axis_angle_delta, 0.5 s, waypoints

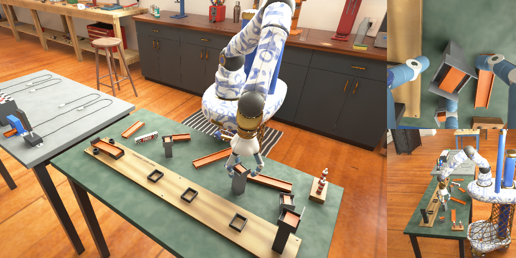R 430 255 911, 0 -1 -100, -94 34 0, 68, tips 0 -41 147, 37 21 147, -37 21 147. Base. Camera 1011 475 1495, -67 -48 -57, -58 81 0

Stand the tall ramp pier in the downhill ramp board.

position: 0.0 -0.1 -0.4; rotation: 0.49 -0.85 0.19 0.1; gripper: 5.9; thumb: 0.0 0.5 -0.1; index: -0.6 -0.3 0.0; middle: 0.6 -0.3 0.0
